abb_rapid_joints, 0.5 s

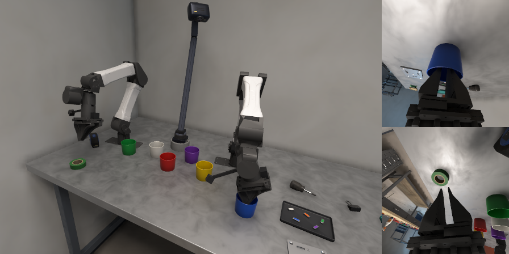R joints -20 -29 132 61 76 -100, 268 -376 103, 34 13 -93, -93 16 -32, 13. L joints -4 7 116 55 112 86, 358 344 39, 3 38 -92, -100 0 -3, 13. Camera 919 284 507, -90 -23 -37, -27 96 6
T_ROB_R: MoveAbsJ [-19.7,-29.1,131.7,61.0,76.0,-99.8], vmax, fine, tool0;
T_ROB_R: g_MoveTo 13.3;
T_ROB_L: MoveAbsJ [-3.8,6.7,115.6,54.6,112.3,85.8], vmax, fine, tool0;
T_ROB_L: g_MoveTo 13.3;

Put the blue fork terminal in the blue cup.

T_ROB_L: MoveAbsJ [-3.1,5.4,109.1,62.8,112.2,85.9], vmax, fine, tool0;
